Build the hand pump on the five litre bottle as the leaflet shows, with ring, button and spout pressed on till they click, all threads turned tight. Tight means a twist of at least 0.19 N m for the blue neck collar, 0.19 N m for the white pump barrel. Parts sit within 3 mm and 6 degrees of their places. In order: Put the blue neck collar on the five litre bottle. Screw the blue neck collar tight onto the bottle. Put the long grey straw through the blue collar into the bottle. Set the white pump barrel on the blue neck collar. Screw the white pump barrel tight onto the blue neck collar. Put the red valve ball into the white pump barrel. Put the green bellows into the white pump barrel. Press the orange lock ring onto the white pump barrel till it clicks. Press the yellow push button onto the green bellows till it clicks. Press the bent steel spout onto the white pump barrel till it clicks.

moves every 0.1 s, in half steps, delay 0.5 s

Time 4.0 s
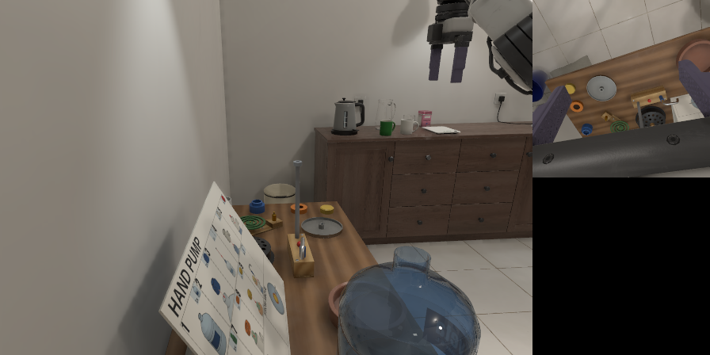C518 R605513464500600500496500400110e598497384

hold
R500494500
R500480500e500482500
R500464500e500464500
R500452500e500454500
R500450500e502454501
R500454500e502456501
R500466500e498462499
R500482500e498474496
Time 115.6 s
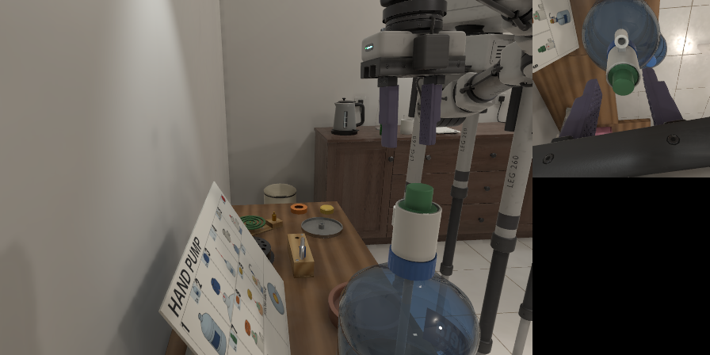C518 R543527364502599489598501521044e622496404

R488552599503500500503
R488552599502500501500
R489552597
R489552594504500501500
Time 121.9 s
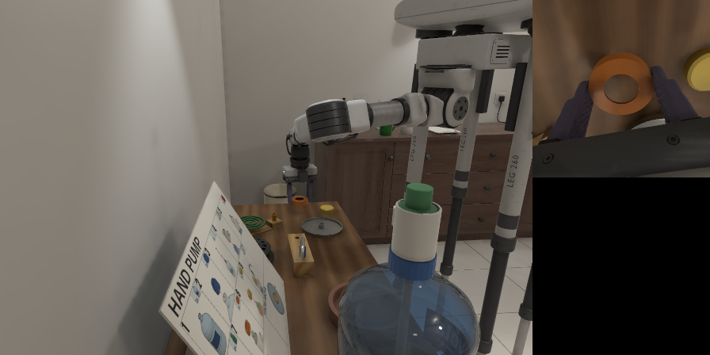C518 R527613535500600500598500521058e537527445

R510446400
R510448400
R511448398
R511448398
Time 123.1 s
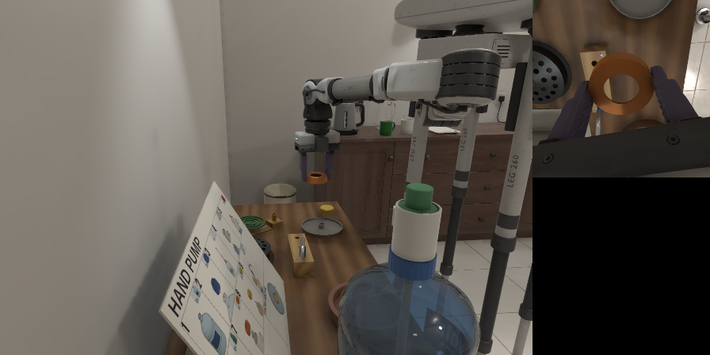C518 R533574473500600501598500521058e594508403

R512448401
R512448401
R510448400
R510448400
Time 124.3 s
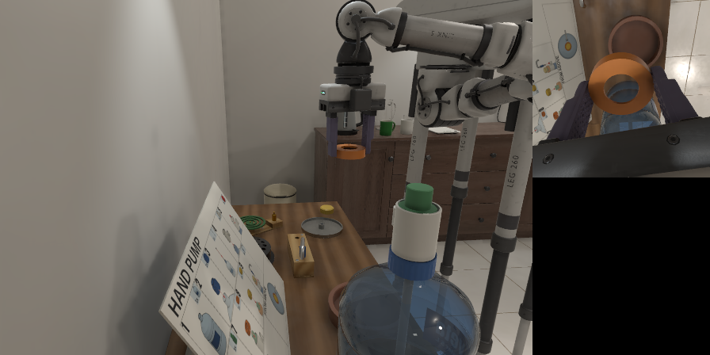C518 R539542412500600500598500522058e627504402

R511486388
R511490388498500499500
R510496390
R508500406
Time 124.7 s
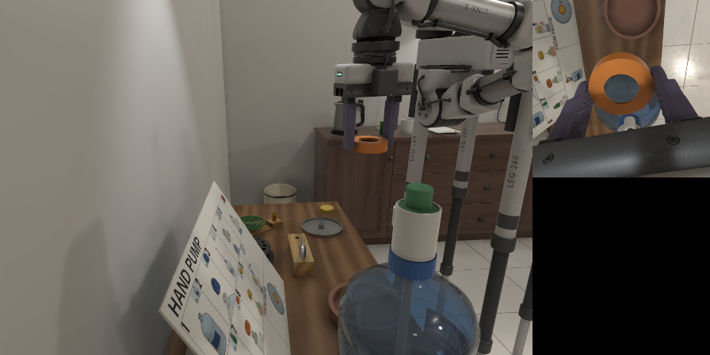C518 R541533386500600500598500522058e627499403

R505502426
R503502460
R498502486
hold
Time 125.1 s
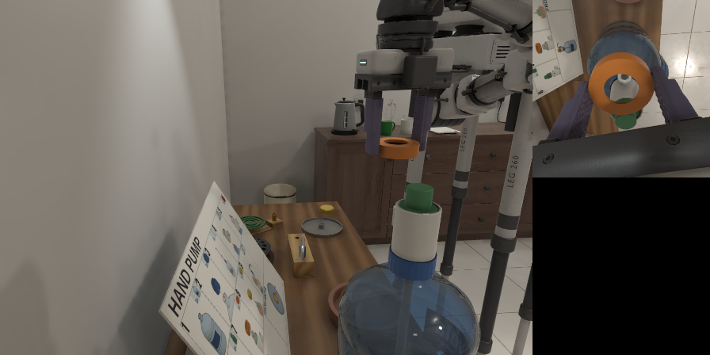C518 R544530362500600501598500522058e618500403

hold
hold
hold
R500512500
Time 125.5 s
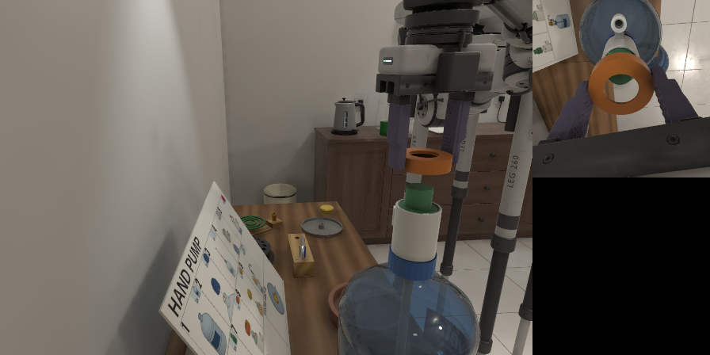C518 R545530349500600500598500522058e612500403

R500526500
R501532498
R500534497
R500536500
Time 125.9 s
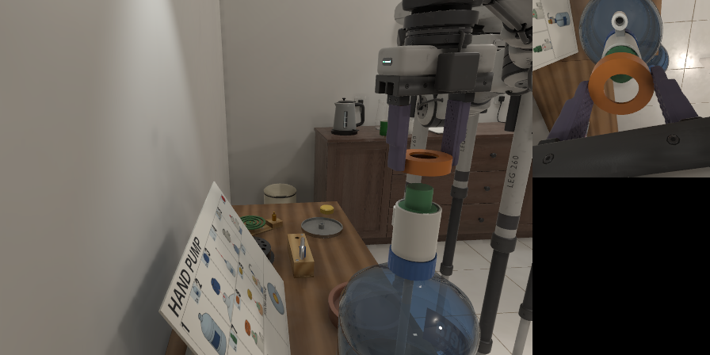C518 R545530349500600499598500522058e612500403

R500538500
R500538500
R500534500
R500520500
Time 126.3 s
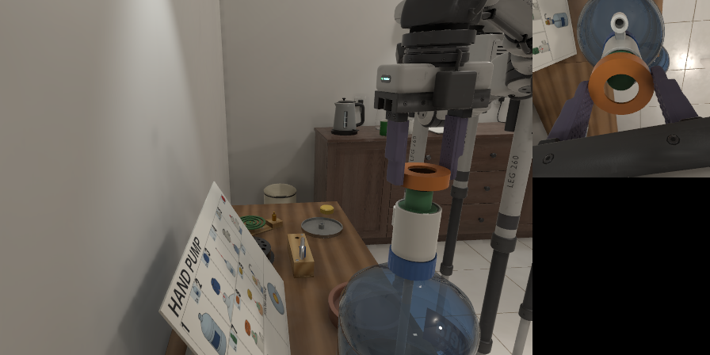C518 R545536349500600499598500522058e614503402

R500508500
hold
hold
R500508500
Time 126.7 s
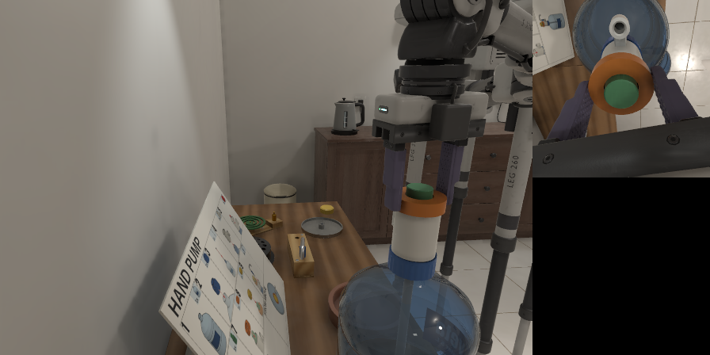C518 R545544349500600500598500522058e616507400

R500512500
R500518500
R498522499503500500500
R498524499
R498526499
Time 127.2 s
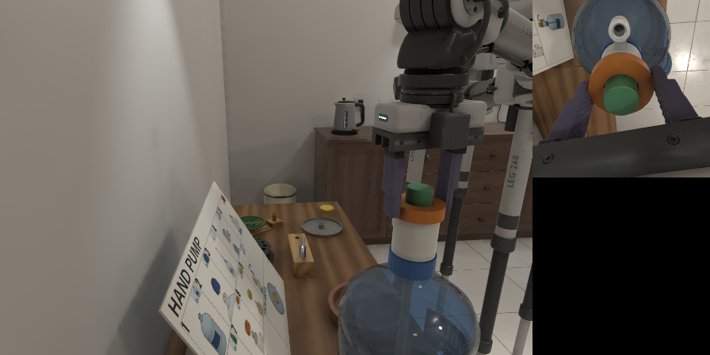C518 R545545349500600499598500522058e617507400

R498526499
hold
hold
R498518499
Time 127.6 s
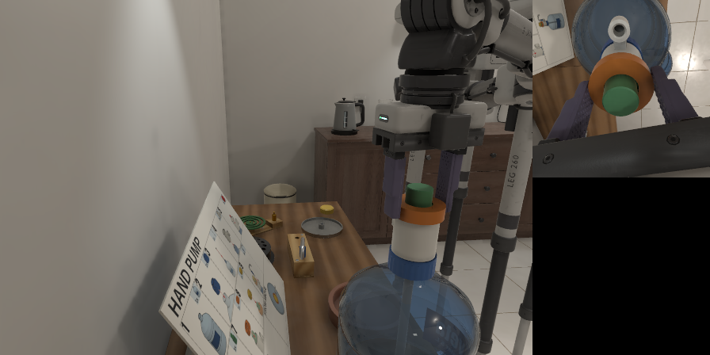C518 R545545349500600499598500522058e617507400

R498508499
R497504500
R497498500
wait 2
R500500500500500500500
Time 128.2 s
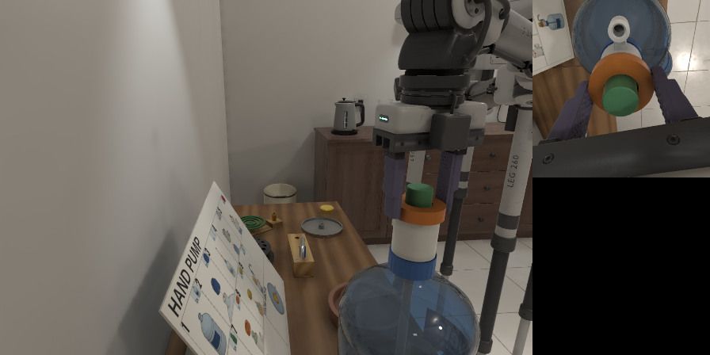C518 R545545349500600499598500522058e617507400

hold
hold
hold
R498500499500500500511
hold
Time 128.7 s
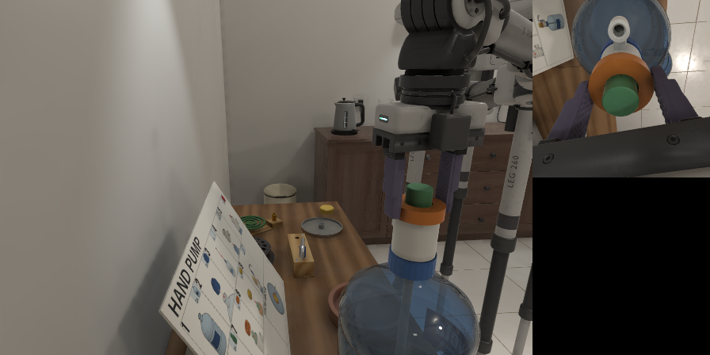C518 R545545349500600499598500522058e617507400

hold
hold
hold
R502500501
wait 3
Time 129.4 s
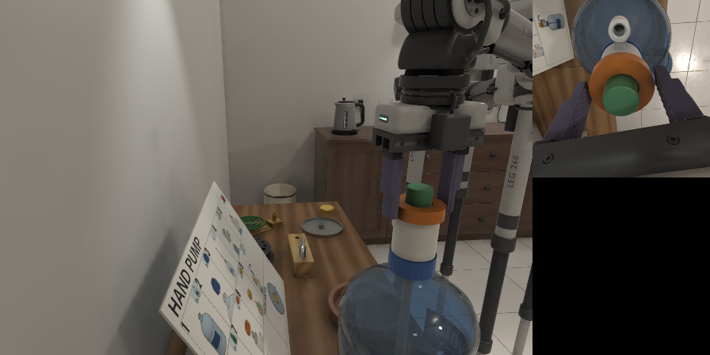C518 R545545349500600499598500522069e617507400

R500474500
R498446503501500498500
R497430518
R500436537
R502462567
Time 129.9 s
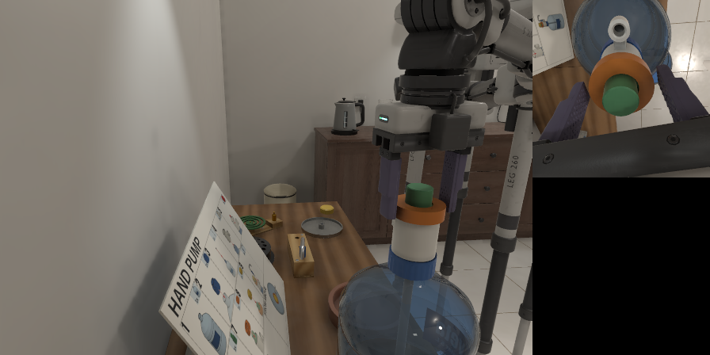C518 R545545349500600499598500522069e617507400

R499490592
R496516602
R493530602
R491540601
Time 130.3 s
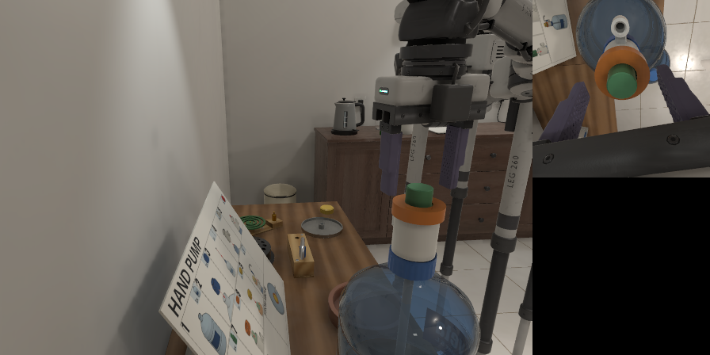C518 R544536350500600500598500522069e615503402

R490544600
R487548600
R487548600
R488550599
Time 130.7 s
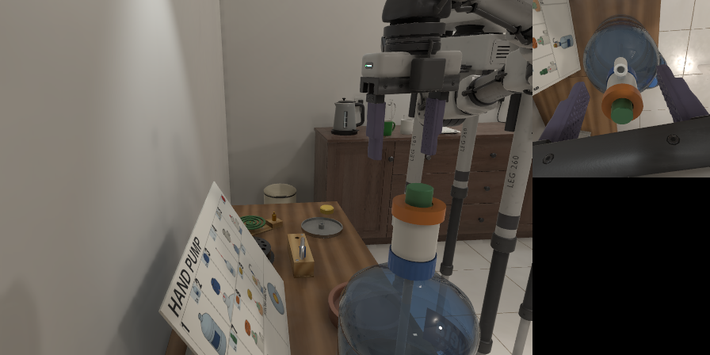C518 R544533370501600499598500522069e626501403

R489550597
R489548597
R491548596500500500500
R492548597
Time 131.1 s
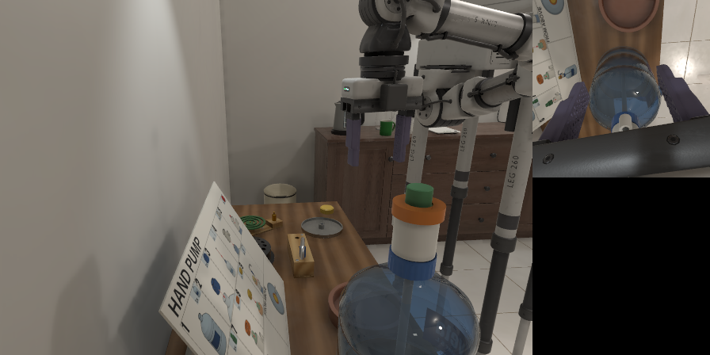C518 R542542392501600500598500522069e630504402

R494548598
R494548598
R495548596
R497548598
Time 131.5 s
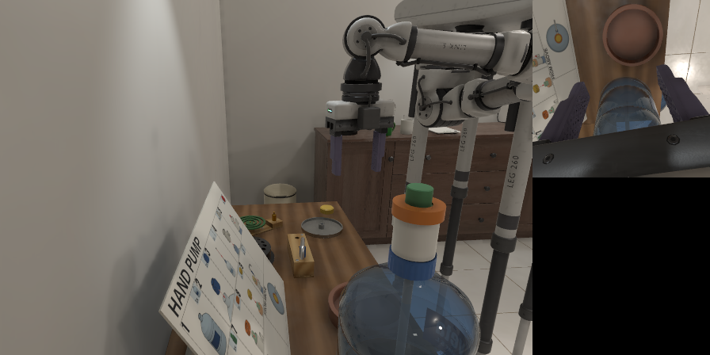C518 R541551410501600500598500522069e630505402

R499548597502500501497
R499546597
R502546597
R502548597500500500500
